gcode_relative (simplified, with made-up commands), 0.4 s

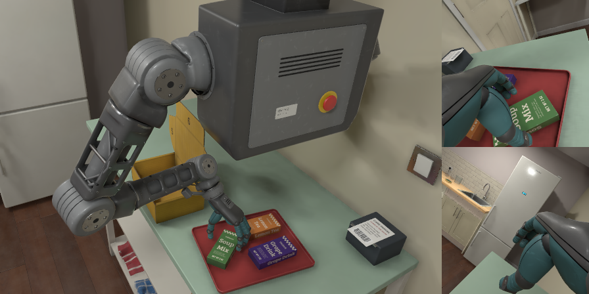R 422 97 421, 44 18 -88, 85 22 47, 66, tips 16 6 124, 21 87 125, 4 87 125, -13 87 122. L 69 60 51, -8 11 -99, 80 60 1, 74, tips 15 -2 124, 21 -91 126, 4 -91 125, -12 -92 122. Base. Camera -599 487 865, 73 -43 -53, -48 -87 5

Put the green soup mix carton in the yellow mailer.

T1 G91 G1 X0.0 Y0.0 Z0.0 A0.0 B0.0 C0.0 S66.2
T2 G91 G1 X-0.1 Y0.0 Z-25.8 A0.0 B0.0 C0.0 S74.1
